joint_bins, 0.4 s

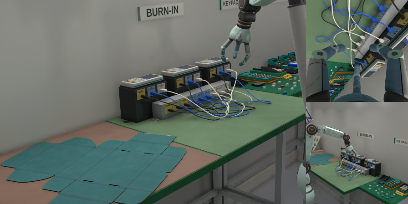R joints 25 -4 101 15 55 -30, 447 -152 1008, 33 0 -95, 95 -1 33, 68, tips 0 -41 146, 37 21 145, -37 21 146. Torso joints 110. Base. Camera -580 1333 1338, 69 -67 -27, -70 -71 -6

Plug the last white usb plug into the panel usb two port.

130 111 124 128 148 131 125 128 127 128 128 128 128 128 128 128 128 128 128 128
